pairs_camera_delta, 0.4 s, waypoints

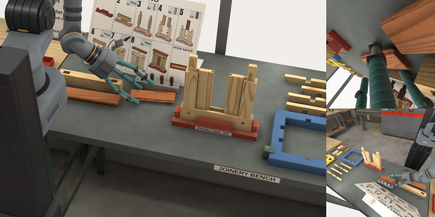R -74 -64 1759, 76 54 36, -64 54 54, 82. Base. Camera 1914, 3 -77 -64

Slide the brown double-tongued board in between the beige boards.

position x=+0 y=+1 z=+1 rotation rx=-0.1 ry=-0.4 rz=+0.3 grip=-25 | base forward=+0 left=+0 turn_left=+0.0
